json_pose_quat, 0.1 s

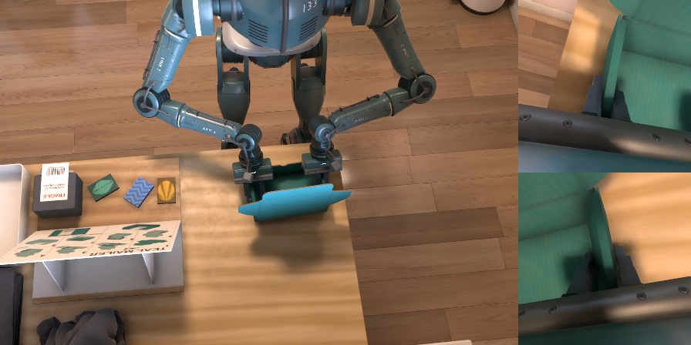R 458 -92 788, 57 5 -82, 7 -100 -2, 31. L 444 109 785, 57 4 -82, 7 -100 0, 9. Base. Camera 965 -155 2323, -36 5 -93, 8 100 2
{"right": {"position": [0.458, -0.092, 0.788], "rotation": [0.019, -0.953, -0.028, -0.300], "gripper": 0.031}, "left": {"position": [0.444, 0.109, 0.785], "rotation": [0.009, -0.954, -0.032, -0.298], "gripper": 0.009}, "base": [0.000, 0.000, 0.000]}

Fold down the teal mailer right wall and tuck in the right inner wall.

{"right": {"position": [0.459, -0.102, 0.790], "rotation": [0.014, -0.954, -0.030, -0.299], "gripper": 0.024}, "left": {"position": [0.444, 0.111, 0.784], "rotation": [0.009, -0.954, -0.031, -0.297], "gripper": 0.000}}
